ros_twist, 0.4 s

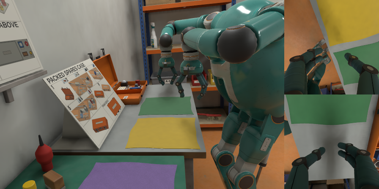R 329 -245 71, 2 -1 -100, 96 -27 2, 32, tips 0 -25 146, 12 24 147, -12 24 147. L 313 137 108, -1 0 -100, 80 -60 -1, 57, tips 0 43 146, 12 -31 147, -12 -31 147. Base. Camera 601 974 400, -9 -95 -30, -99 13 -9

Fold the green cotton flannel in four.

right_twist: {linear: {x: -0.103, y: 0.145, z: -0.027}, angular: {x: 0.01, y: -0.02, z: 0.01}}
right_gripper: {position: 0.032}
right_thumb: {thumb_x: 0.000, thumb_y: 0.000, thumb_z: 0.000}
right_index: {index_x: 0.000, index_y: 0.000, index_z: 0.000}
right_middle: {middle_x: 0.000, middle_y: 0.000, middle_z: 0.000}
left_twist: {linear: {x: -0.029, y: -0.091, z: -0.097}, angular: {x: -0.01, y: 0.02, z: 0.41}}
left_gripper: {position: 0.033}
left_thumb: {thumb_x: 0.000, thumb_y: -0.036, thumb_z: 0.000}
left_index: {index_x: 0.000, index_y: 0.006, index_z: 0.000}
left_middle: {middle_x: 0.000, middle_y: 0.006, middle_z: 0.000}
cmd_vel: {linear: {x: 0.000, y: 0.000}, angular: {z: 0.000}}
